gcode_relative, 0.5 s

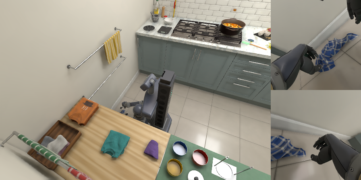R 488 -67 147, 10 -2 -100, 83 -54 9, 27, tips 15 25 124, 21 68 126, 4 68 126, -13 67 122, -27 70 109. L 442 181 162, 13 -3 -99, -98 17 -14, 30, tips 15 -25 124, 21 -69 125, 4 -69 125, -13 -70 122, -28 -72 109. Base. Camera -296 891 1899, 33 -57 -75, -89 -44 -6

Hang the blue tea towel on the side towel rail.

T1 G91 G1 X4.2 Y-4.2 Z-56.3 A1.5 B4.6 C-15.9 S26.1
T1 M100 (middle) 0.2 -1.0 0.1
T2 G91 G1 X0.0 Y0.0 Z0.0 A0.0 B0.0 C0.0 S30.1
